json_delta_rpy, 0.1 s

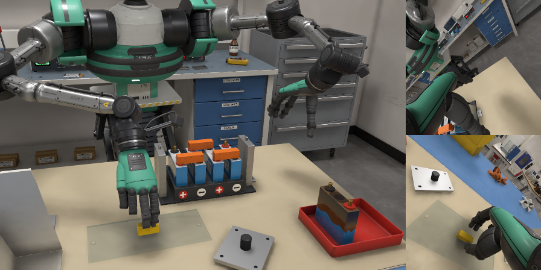R 584 -130 51, -1 0 -100, 99 -11 -1, 33, tips 15 23 124, 24 71 126, 7 70 126, -10 40 66, -21 39 59. L 491 293 162, -5 -10 -99, 100 2 -5, 96, tips 15 18 120, 21 -108 123, 4 -113 122, -13 -113 118, -27 -105 101. Base. Camera 1211 -288 510, -84 37 -40, 40 92 2

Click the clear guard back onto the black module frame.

{"right": {"position": {"x": -0.1, "y": 0.3, "z": -4.1}}}
